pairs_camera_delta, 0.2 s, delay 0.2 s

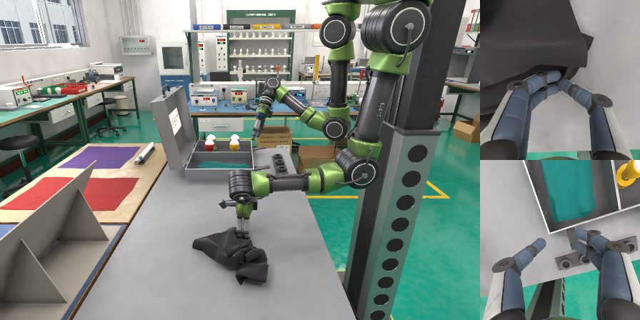R 70 -117 1354, -27 88 40, 23 -34 91, 43, tips 0 -31 146, 12 30 147, -12 30 147. L 16 253 996, 1 92 38, 18 -38 91, 0, tips 0 5 141, 12 -8 144, -12 -7 144. Base. Camera 634, -1 -92 -39

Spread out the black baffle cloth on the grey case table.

R: grip=-1 thumb thumb_x=+0 thumb_y=+0 thumb_z=+0 index index_x=+0 index_y=+0 index_z=+0 middle middle_x=+0 middle_y=+0 middle_z=+0 | L: position x=-1 y=-56 z=-20 thumb thumb_x=+0 thumb_y=-18 thumb_z=-10 index index_x=+0 index_y=+16 index_z=-7 middle middle_x=+0 middle_y=+16 middle_z=-8 | base forward=+0 left=+0 turn_left=+0.0
